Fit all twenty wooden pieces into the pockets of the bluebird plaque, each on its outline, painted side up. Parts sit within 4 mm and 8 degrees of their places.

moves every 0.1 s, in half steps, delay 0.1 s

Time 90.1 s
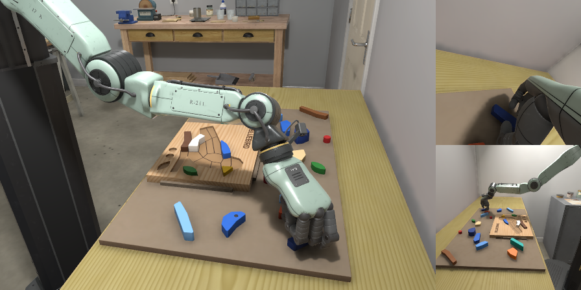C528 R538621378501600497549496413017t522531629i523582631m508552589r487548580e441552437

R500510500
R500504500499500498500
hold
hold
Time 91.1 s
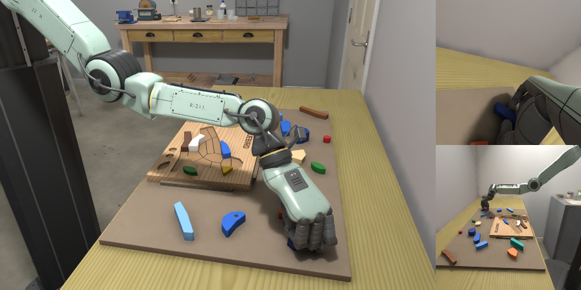C528 R539623378502600496549496413010t522535629i524577631m508552589r487548580e441552437

Rt500501500i500494500
Rt500502500i501494500
Rt500499500i500499499
Rt500502498i500497497m500500498r500500498
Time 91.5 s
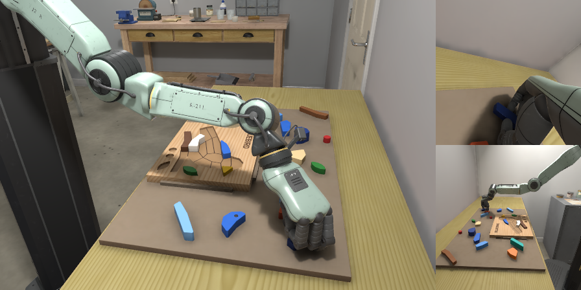C528 R539623378502600496549496413007t522536629i524572632m508552589r487548580e441552437

Rt501504497i501496496m500500496r500500496
Rt501505497
Rt500505498i501494498m500500496r500500496
Rm501500496r500500497
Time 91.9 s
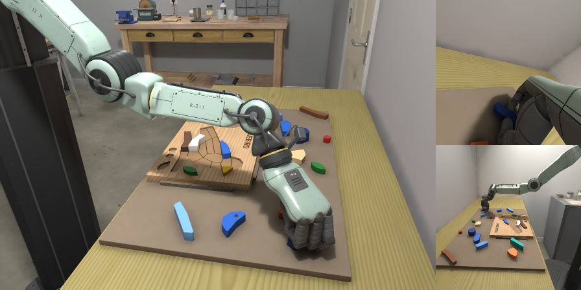C528 R539623378502600497549496413006t523537628i525572630m508552585r487548576e441552437

Rr500500497
Rm500500496r500501497
R500498500
R500490500m500500496r500501497
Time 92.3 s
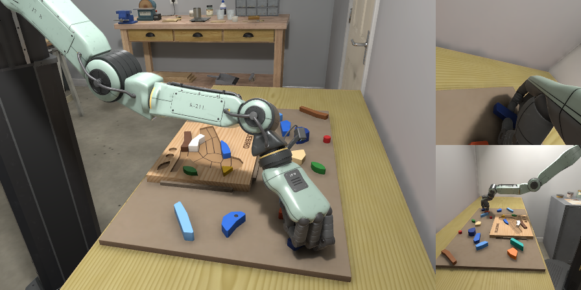C528 R539623378502600496549496413006t522537628i524572631m508552581r487549572e441552437

R498480501
R497468505m500501497r500501497
R497460511
R496460527500502500500
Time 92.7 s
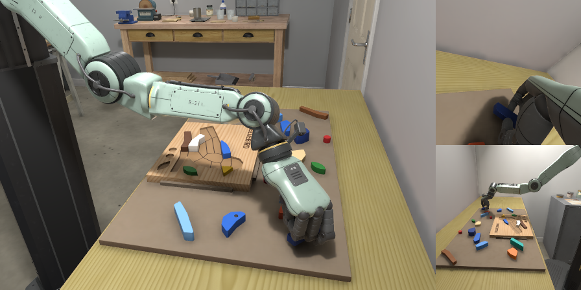C528 R538617378502600496549496413006t522537628i524572631m508553577r486550569e439554438

R491468545501506502500m500501499r500502499
R487484565501508502500
R485494578500508500500
R481502590500508500500
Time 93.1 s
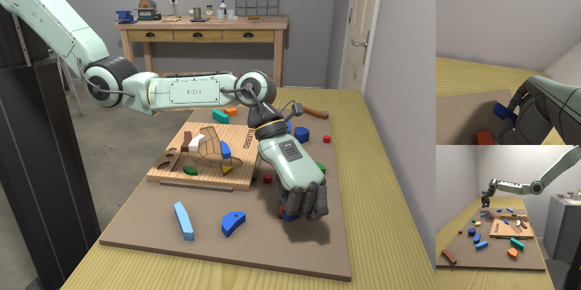C528 R536612390502600497545496411006t522537628i524572631m508554576r486552568e435560446

R479502597501510502500
R479502599501510502500
R480500601501510502500
R480502601501510502500
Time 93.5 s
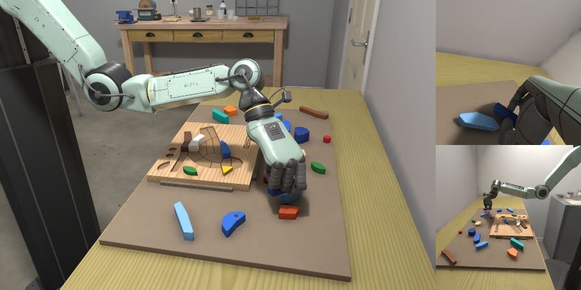C528 R531612411502600496538495408006t522537628i524572631m508554576r486552568e430566457

R479502599501510502500
R481500598503510501500
R480500601503512501500
R480502601500512500500
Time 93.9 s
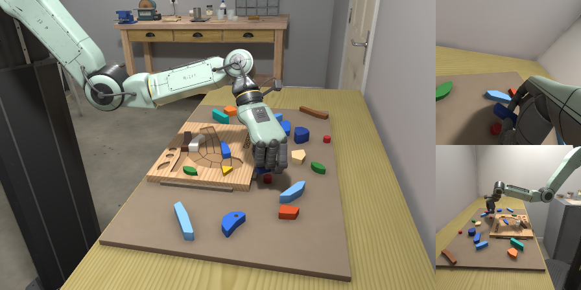C528 R526611433502600496531496405006t522537628i524572631m508554576r486552568e427568466

R482502600500510500500
R480502601501510502500
R479500599501510502500
R479500599503510501500
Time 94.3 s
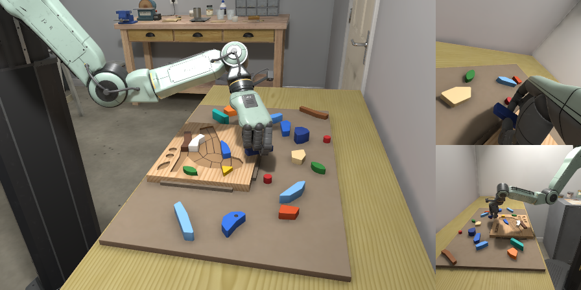C528 R522612455502600496523495403006t522537628i524572631m508554576r486552568e425568475

R481500598503510501500
R482500594501510502500
R483500585501508502500
R487502569501506502500
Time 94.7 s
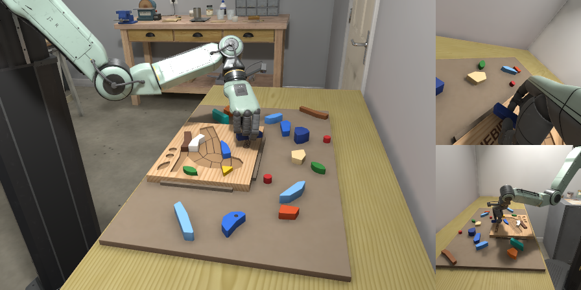C528 R517612476501600496515495401006t522537628i524572631m508554576r486552568e426566483

R488506554503506501500
R493510538
R495514525500502500500
R498514513
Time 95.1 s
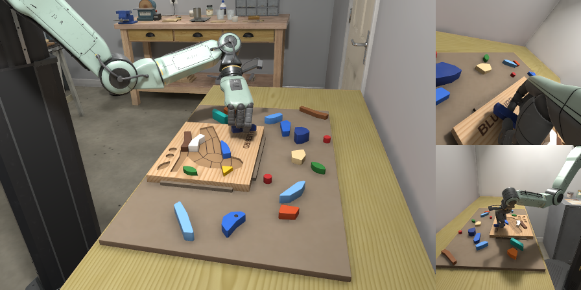C528 R515613487501600496512496401006t522537628i524572631m508554576r486552568e427565488

R499514504
R499508503503500501500
hold
hold
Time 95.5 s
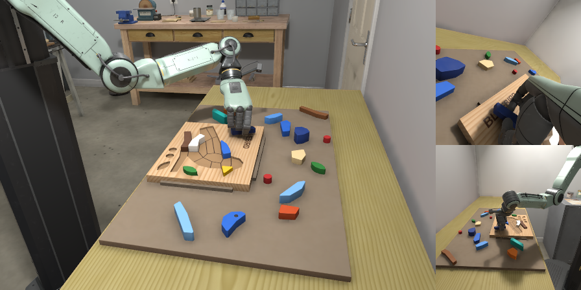C528 R515616489500600496511496401006t522537628i524572631m508554576r486552568e427565488

hold
R502504499
R502506499
R500504500497502499500
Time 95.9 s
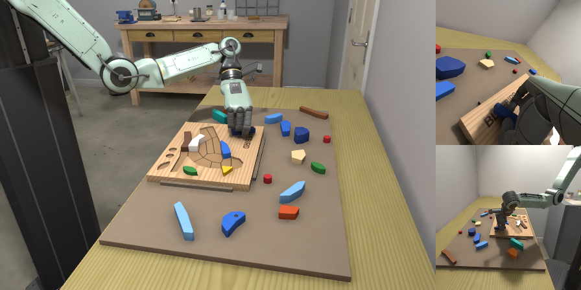C528 R515616488500600497511497401006t522537628i524572631m508554576r486552568e427565488

hold
R500500500500500500500
R500502500
hold
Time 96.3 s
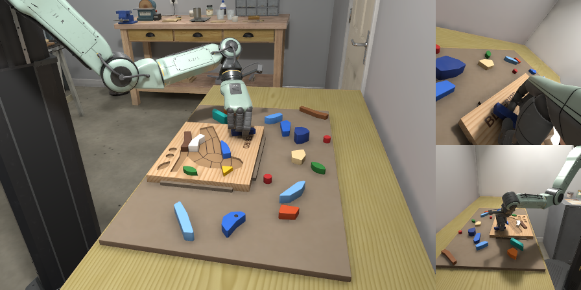C528 R515617488501600496510496401006t522537628i524572631m508554576r486552568e428564488

hold
hold
Rt501502500i501497499
R499502498t501500500i500499500
Rt500499500i500501500
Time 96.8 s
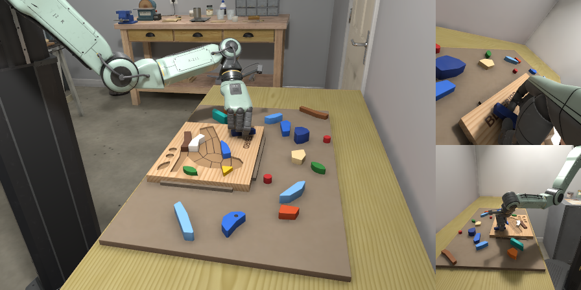C528 R515617488501600496510496401007t523537629i524572631m508554576r486552568e427565488

hold
Rt500499500i500501500
Rt500498500i500501500
hold
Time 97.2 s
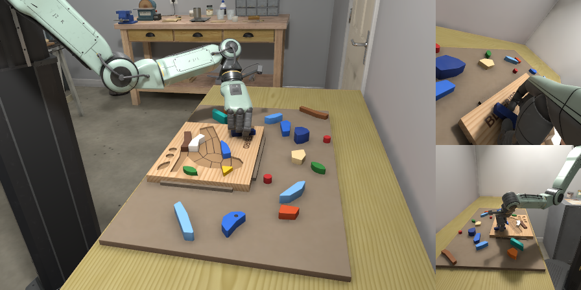C528 R515617488501600496510496401009t523535628i524574631m508554576r486552568e427565488

R500496500t499495499i499504499
R500490500t500494500i499508499m500499506r500498505
R500480500t500496500m500500507r500497508
R500472500t500500501m500500507r500497508
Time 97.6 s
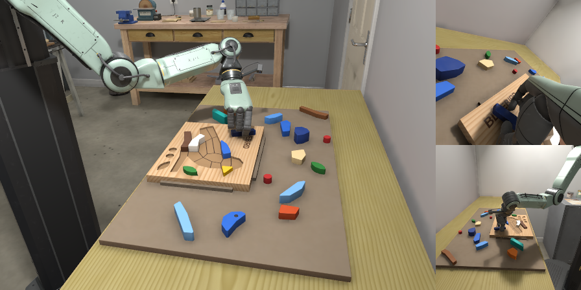C528 R515615488501600496510496401018t522529628i523580630m508553580r487550572e428564488

R500476500500494500500m500500507r500499506
R498484501500486500500m500499506r500499504
R498494501500478500500m500499505r500500503
R500498500500472500500
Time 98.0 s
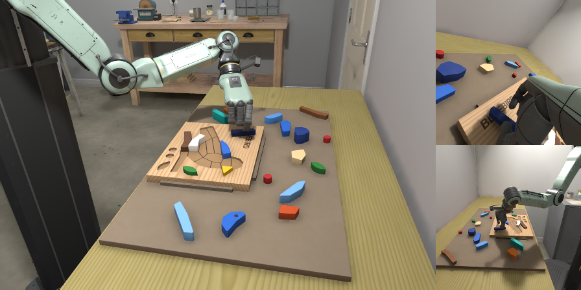C528 R515611488501600496520496402017t522531629i523582630m508553588r487548578e425566487

R500500500500468500500r500500501
R500500500500464500500m500500501
R500500500500464500500
R500500500499464498500
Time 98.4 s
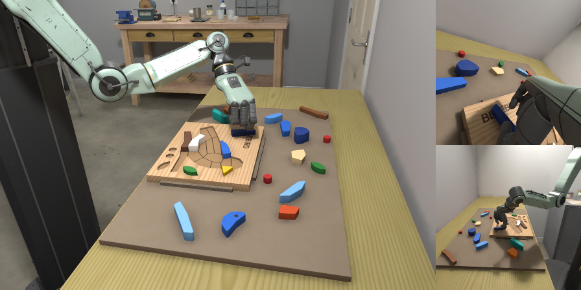C528 R515611489501600496545496411017t522531629i523582630m508553589r487548579e418571484

R500500500499462498500
R499500498500462500500
R499500498502464499500
R500500500502464499500
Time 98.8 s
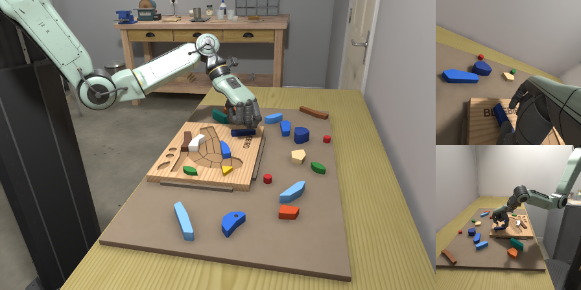C528 R515611488503600497569496428017t522531629i523582630m508553590r487548579e411575480

R498500501500464500500
R500500500500464500500
R500500500502462499500
R500500500502462499500
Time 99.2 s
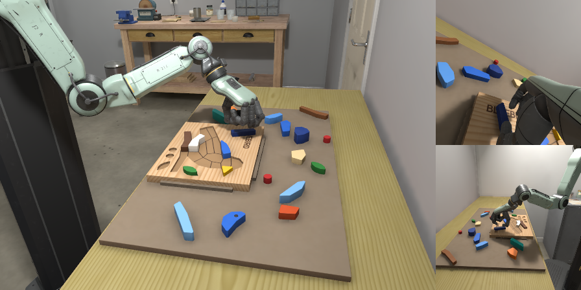C528 R515611489503600498587496451017t522531629i523582630m508553590r487548579e405577476

R500500500499464498500
R500500500499464498500
R498500501502464499500
R500500500502464499500
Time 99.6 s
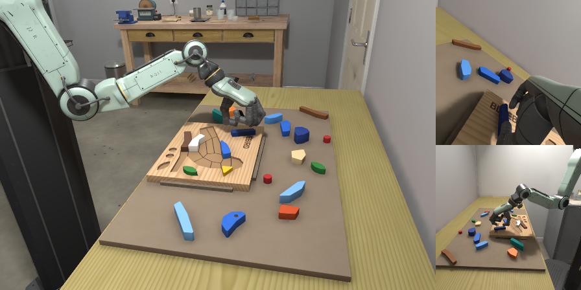C528 R515611489504600499597496477017t522531629i523582630m508553590r487548579e402579473

R500500500500464500500
R499500498500464500500
R499500498500462500500
R500500500500462500500
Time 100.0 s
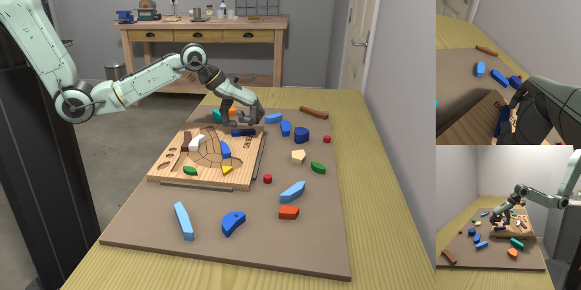C528 R515611489504600500600496506017t522531629i523582630m508553590r487548579e401579470

R502500499500464500500
R502500499503464501500
R500500500503462501500
R500500500500462500500
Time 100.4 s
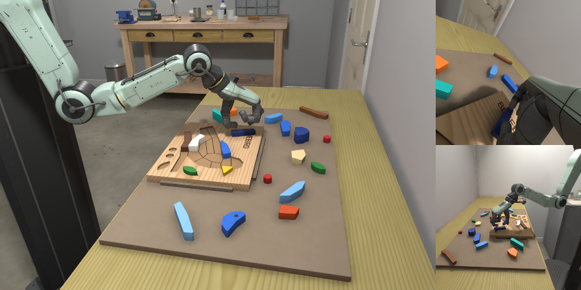C528 R515611489504600502594496534017t522531629i523582630m508553590r487548579e404578468

R500500500500464500500
R500500500500464500500
R499500498500464500500
R500500500500464500500
